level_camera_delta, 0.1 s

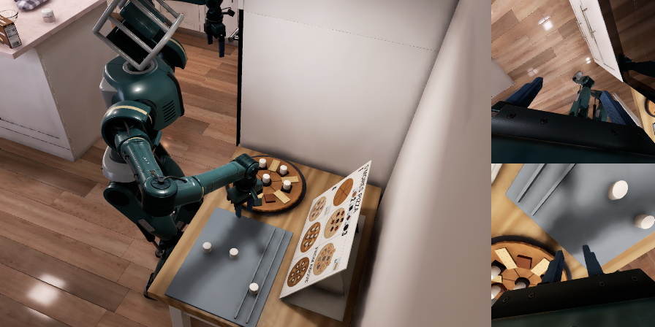R 27 1093 892, -1 100 0, -79 0 -62, 36. L -101 912 1639, 1 100 0, 45 0 -89, 110. Base. Camera 1176, 2 70 71, 100 -3 0

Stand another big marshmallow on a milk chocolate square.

R484502436499500501500 L500500500500500500500 B500500500
